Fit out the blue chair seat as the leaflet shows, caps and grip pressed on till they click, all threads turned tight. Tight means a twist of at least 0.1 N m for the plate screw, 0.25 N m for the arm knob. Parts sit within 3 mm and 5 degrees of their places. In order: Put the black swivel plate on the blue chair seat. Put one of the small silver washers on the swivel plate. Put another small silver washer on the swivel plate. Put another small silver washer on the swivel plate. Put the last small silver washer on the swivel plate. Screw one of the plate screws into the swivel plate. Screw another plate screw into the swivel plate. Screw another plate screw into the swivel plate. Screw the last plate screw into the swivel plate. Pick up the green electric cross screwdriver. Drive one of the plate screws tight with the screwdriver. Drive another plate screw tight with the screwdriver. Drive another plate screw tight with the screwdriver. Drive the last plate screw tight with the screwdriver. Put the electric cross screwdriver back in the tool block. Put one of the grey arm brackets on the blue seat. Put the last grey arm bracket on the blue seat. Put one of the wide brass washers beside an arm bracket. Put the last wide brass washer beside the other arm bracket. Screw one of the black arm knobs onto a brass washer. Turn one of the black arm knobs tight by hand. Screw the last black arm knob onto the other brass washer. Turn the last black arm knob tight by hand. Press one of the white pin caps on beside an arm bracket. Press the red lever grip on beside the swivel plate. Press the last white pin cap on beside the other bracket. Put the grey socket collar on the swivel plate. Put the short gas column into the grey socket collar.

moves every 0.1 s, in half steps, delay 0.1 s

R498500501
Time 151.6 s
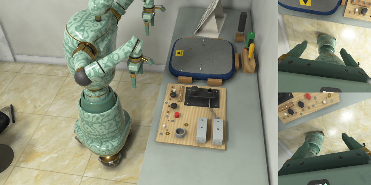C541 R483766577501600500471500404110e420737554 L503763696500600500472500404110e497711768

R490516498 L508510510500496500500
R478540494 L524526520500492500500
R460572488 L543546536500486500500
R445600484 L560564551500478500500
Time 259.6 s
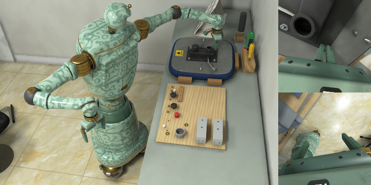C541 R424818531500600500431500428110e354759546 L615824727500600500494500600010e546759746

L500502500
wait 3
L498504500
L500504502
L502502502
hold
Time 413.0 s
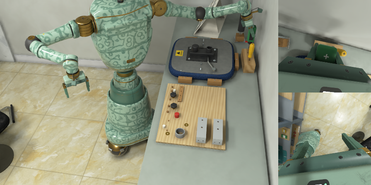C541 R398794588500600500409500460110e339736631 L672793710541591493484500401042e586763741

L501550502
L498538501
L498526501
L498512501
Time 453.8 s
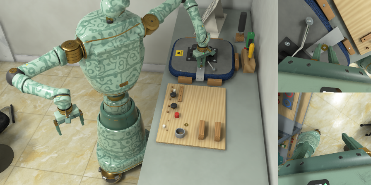C541 R399794521500600500414500449110e336736557 L583821673500600500412500453023e556717720

L500508500
L502516501
L502516501
L500512500
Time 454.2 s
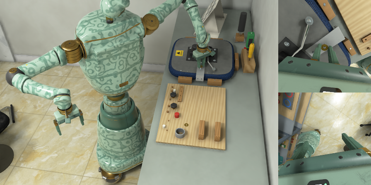C541 R399794521500600500414500449110e336736557 L583822673500600500412500453023e557718719

hold
hold
hold
L500500500
hold
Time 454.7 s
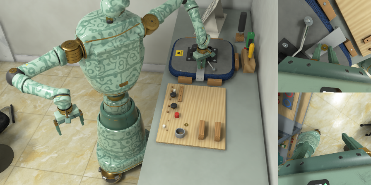C541 R399794521500600500414500449110e336736557 L583824673500600500412500453023e557719719

L500500502
hold
hold
L500510502
L499518502
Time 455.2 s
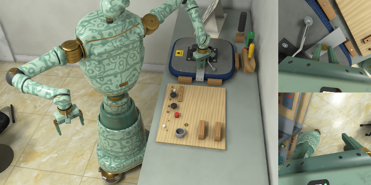C541 R399794521500600500414500449110e336736557 L583824673500600500412500453023e557719719

hold
L500504500
hold
hold
L500500500500500500511
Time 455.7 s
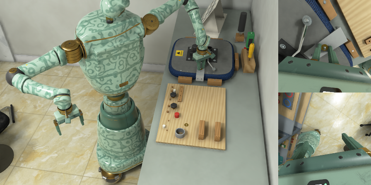C541 R399794521500600500414500449110e336736557 L583826673500600500412500453023e558720718

hold
hold
hold
L500498500
L500480500
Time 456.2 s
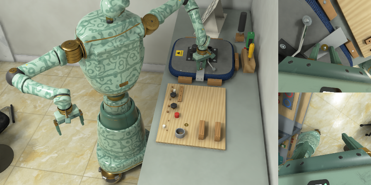C541 R399794521500600500414500449110e336736557 L583826673500600500412500453034e558720718

L498462492
L486456460
L475462422
L466482393e538542468
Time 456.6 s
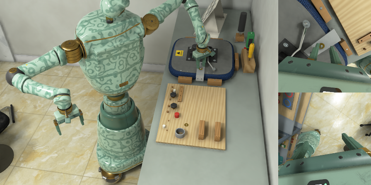C541 R399794521500600500414500449110e336736557 L581819668500600500412500453034e557718719

L463502377
L461512371
L459514372
L459514370498498500500
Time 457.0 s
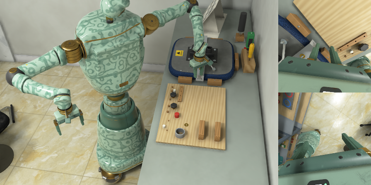C541 R399794521500600500414500449110e336736557 L572820638500600501412500453034e570735704

L461514371
L459516372
L459516372e517572381
L459516370
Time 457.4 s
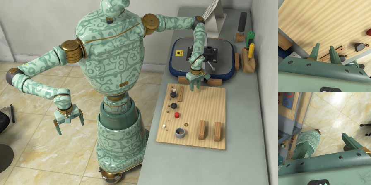C541 R399794521500600500414500449110e336736557 L565823615499600500412500453034e575749688

L459514372
L460514374
L460514374
L460514374
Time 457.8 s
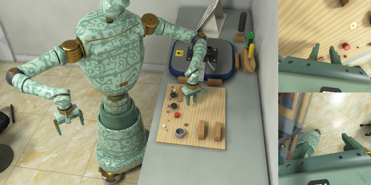C541 R399794521500600500414500449110e336735557 L556826587500600501412500453034e574761660

L461514380
L469512405
L479510431
L492504465
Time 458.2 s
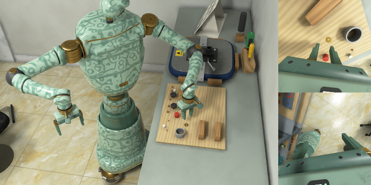C541 R399794521500600500414500449110e336735557 L548829564500600501412500453034e566766636

L498502490
hold
L500500502
hold
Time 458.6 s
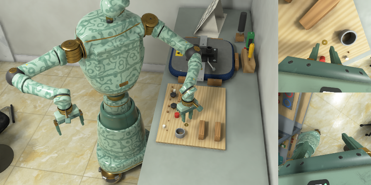C541 R399794521500600500414500449110e336735557 L548829561500600500412500453034e563766632

hold
L500518502500500500503
L499538502
L499548502
L500544500
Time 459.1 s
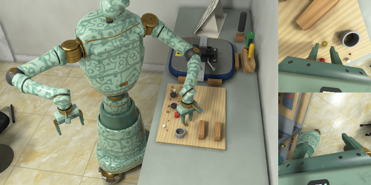C541 R399794521500600500414500449110e336735557 L548836562500600500412500453037e562770632

L500530500
L499518502
hold
hold
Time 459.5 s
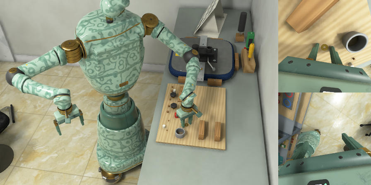C541 R399794521500600500414500449110e336735557 L548840562500600500412500453037e560772632

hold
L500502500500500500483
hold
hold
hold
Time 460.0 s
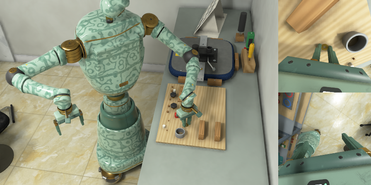C541 R399794521500600500414500449110e336735557 L548840562500600500412500453023e560772632

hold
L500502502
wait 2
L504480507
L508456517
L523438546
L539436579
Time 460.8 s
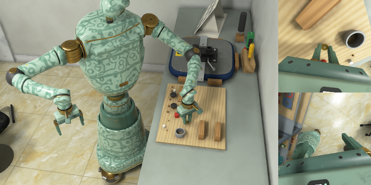C541 R399794521500600500414500449110e336735557 L549834564500600500412500453023e563770634

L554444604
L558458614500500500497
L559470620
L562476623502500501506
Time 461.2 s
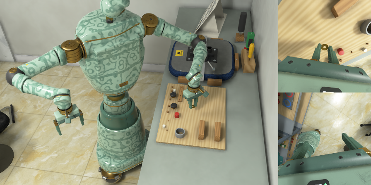C541 R399794521500600500414500449110e336735557 L560824585501600499412500453023e573762654

L563478625
L563478625
L560478623502500500500
L562478623
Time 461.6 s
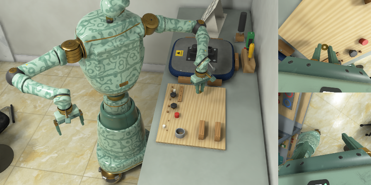C541 R399794521500600500414500449110e336735557 L573819611500600499412499453023e576752680

L562478623
L560478622
L560478622
L562478621
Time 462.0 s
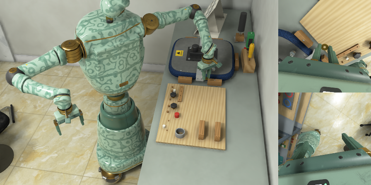C541 R399794521500600500414500449110e336735557 L588814640500600500412499453023e569733705

L562478621e457444560
L562478621
L560478622
L560480622
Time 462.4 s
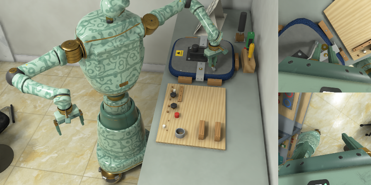C541 R399794521500600500414500449110e336736557 L599810662500600499412499452023e562724714

L560480622
L562478623e476490522
L559478618e484504518
L556482614
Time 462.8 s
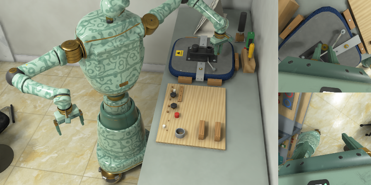C541 R399794521500600500414500449110e336736557 L612806688500600499412499452023e556719720

L544494590
L531506562
L516508531
hold
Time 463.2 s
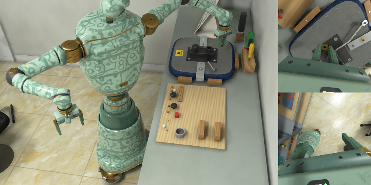C541 R399794521500600500414500449110e336735557 L621805705500600499412499452023e556721721

hold
hold
hold
hold
B499501505
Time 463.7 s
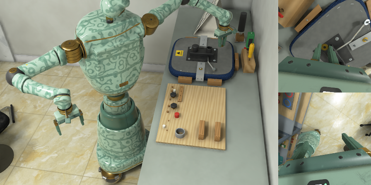C541 R399794521500600500414500449110e336735557 L621805705500600499412500453023e556722721

B498502518
B496504536
L500500502500500500500 B494507551
B492508560
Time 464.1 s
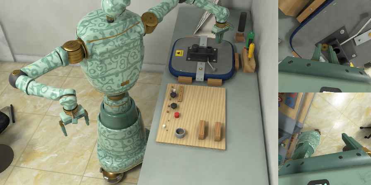C541 R411794520500600500419501442110e346735549 L616805724500600500417500445023e550722734

B492508562
B493507556
B495506545
B497504528
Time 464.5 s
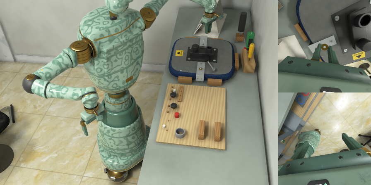C541 R432794521500600500428500430110e361735541 L603805753500600499426500433023e538722751

hold
hold
hold
hold
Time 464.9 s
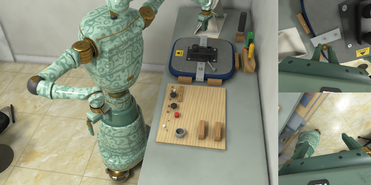C541 R437794522500600500431500428110e367735538 L601805759500600500428500430023e534722757

hold
hold
hold
L498532500
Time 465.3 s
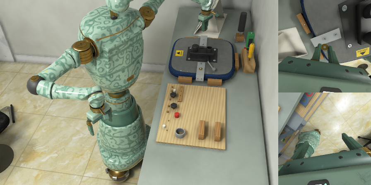C541 R437794522500600500431500428110e366735539 L601805759500600500428500430023e534722757

L498564502
L500576502
L500566502
L498540500
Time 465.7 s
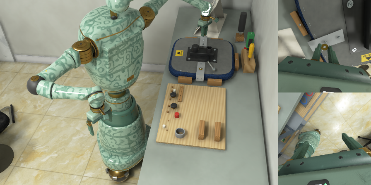C541 R437794522500600500431500428110e366735539 L600818759500600499428499431023e537725755

hold
hold
hold
L500506496
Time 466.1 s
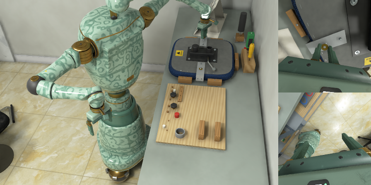C541 R437794522500600500431500428110e366735539 L600821759500600500428500430023e539727754

L498514494
L498516494
L500510498
L500504500
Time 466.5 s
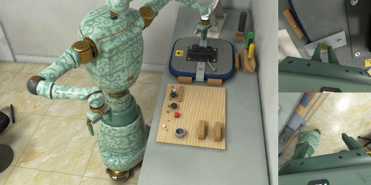C541 R437794522500600500431500428110e366735539 L600824758500600500428500431023e540728754

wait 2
L500502500
L502502500
hold
L502502502
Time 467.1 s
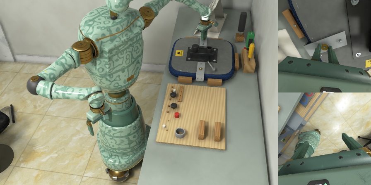C541 R437794522500600500431500428110e367735538 L600824758500600500428500430023e540728754

L500500502
L498498502
L496498500
hold
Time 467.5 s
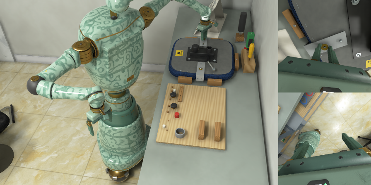C541 R437794522500600500431500428110e366735539 L600824759500600500428500430023e540728754

L498500498
L498500496
hold
L500500496
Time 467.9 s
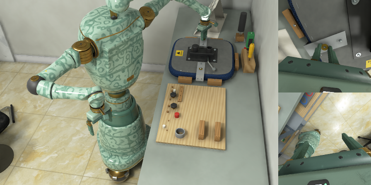C541 R437794522500600500431500428110e366735539 L600824758500600500428500430023e540728754

L502500498
hold
hold
L498498500
hold
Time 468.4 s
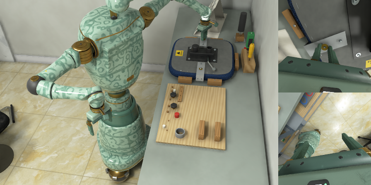C541 R437794522500600500431500428110e367735538 L600824758500600500428500430023e540728753

hold
hold
L500502500
L500506500
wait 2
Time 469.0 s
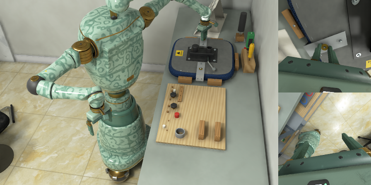C541 R437794522500600500431500428110e366735539 L600825758500600500428500430023e541729753

hold
L498504500
L500510500
L500508500
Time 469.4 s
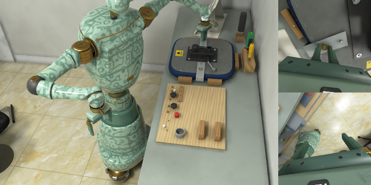C541 R437794522500600500431500428110e366735539 L600825758500600500428500430023e541729753

hold
hold
L498500500502500500511
hold
hold
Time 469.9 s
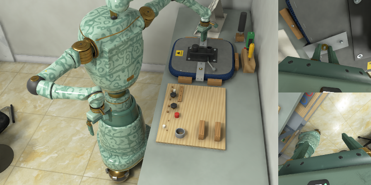C541 R437794522500600500431500428110e366735539 L600826758500600501428500431034e541729753

L500498500
L500496500
L500478500
L500456500
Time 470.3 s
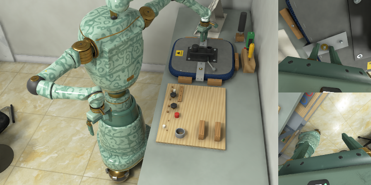C541 R437794522500600500431500428110e366736539 L600825758500600501428500430034e541728753

L498428492498502500500
L497410480
L494406448500506500500
L492416416500512500500e474468509
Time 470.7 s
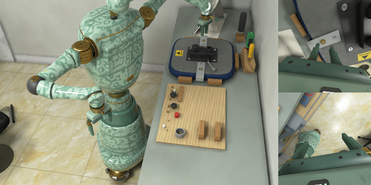C541 R437794522500600500431500428110e367735538 L600808753500600500427500432034e534721756

L487442389500516500500e490480502
L481470377500516500500e502490496
L475494369500516502500e516502491
L473508369498518502500
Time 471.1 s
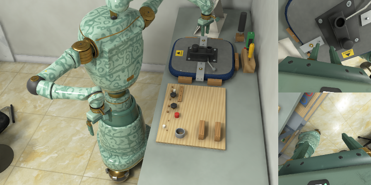C541 R437794522500600500431500428110e367735538 L596799732501600501420501440034e533718756

L469520371498518500500
L463524372498518500500
L459526374498518502500
L455526376498518502500
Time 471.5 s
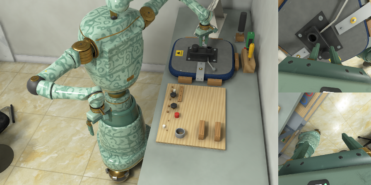C541 R437794522500600500431500428110e367736538 L589804705500600501413501451034e540721753

L451526378498518500500
L445526382500518500500
L441526383500516500500
L439526385498516500500
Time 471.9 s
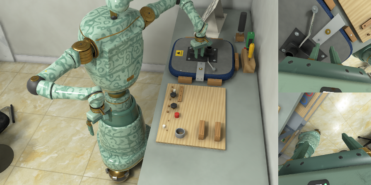C541 R437794522500600500431500428110e367736538 L578809679500600501407501463034e551732745

L435528387498518500500e549574428
L431526389498518500500
L426524393500518500500
L422526397500516502500
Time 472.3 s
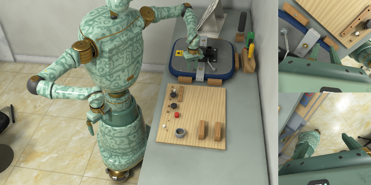C541 R437794522500600500431500428110e367735538 L564815656501600500403501475034e561748730

L420526399498516502500
L416526400498518500500
L412524404500518500500
L416524410500516500500
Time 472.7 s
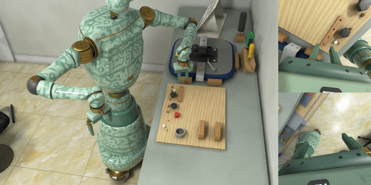C541 R437794522500600500431500428110e367735538 L545821632500600501401500489034e567765701

L433528433500512500500
L454528456498508500500
L477516481
hold
